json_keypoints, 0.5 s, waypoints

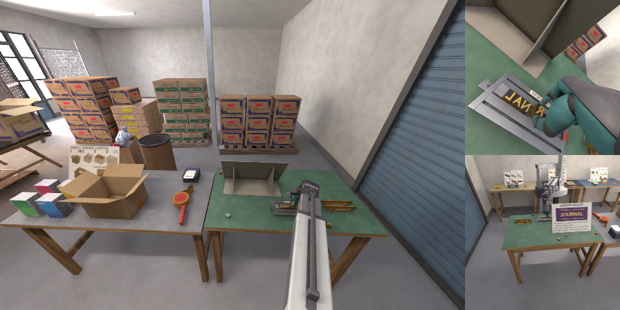R 578 -383 58, -9 3 -100, 94 -33 -9, 4, tips 15 29 122, 15 64 122, 7 33 70, -8 29 65, -17 31 56. Base. Camera 41 145 786, 83 -23 -51, -27 -96 0
{"arm": {"points": [588.0, -386.1, 177.1, 566.3, -378.7, 58.7, 589.2, -386.7, 56.5], "thumb": [15.3, 29.0, 121.6], "index": [15.4, 64.1, 122.5], "middle": [6.7, 32.7, 69.9], "ring": [-7.9, 28.6, 64.6], "little": [-16.7, 31.2, 56.4]}, "base": [0.0, 0.0, 0.000]}

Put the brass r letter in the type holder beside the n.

{"arm": {"points": [589.1, -387.2, 165.8, 569.4, -380.5, 47.2, 588.2, -387.0, 45.4], "thumb": [16.1, 43.4, 117.1], "index": [17.3, 50.5, 119.5], "middle": [6.7, 32.8, 69.6], "ring": [-8.2, 28.9, 63.0], "little": [-16.2, 31.1, 57.7]}, "base": [0.1, 0.2, 0.000]}
